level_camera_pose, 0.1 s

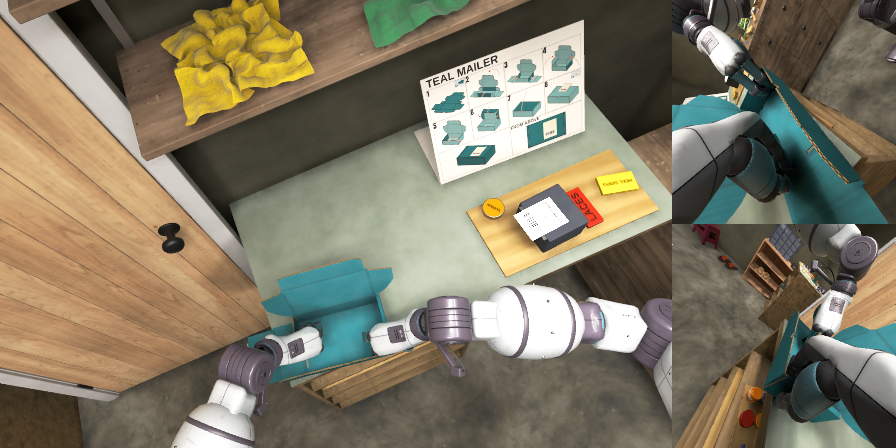R -40 1168 246, -3 97 24, -99 0 -15, 4, tips 22 52 151, 29 75 153, 6 77 153. L -265 1174 259, -27 87 41, -94 -15 -29, 5, tips 16 -42 153, 29 -66 152, 6 -69 154. Base. Camera 1200, -13 90 42, 99 15 0
R490792312497597524401500485004t500500500i500500500m500500500 L434793315473587541406485471005t500500500i500500500m500500500 B500500500

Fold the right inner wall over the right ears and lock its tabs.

R490792311497597524401500486000t502521491i500489496m501493497 L434794315473587541406485471022t504507500i501488502m500490501
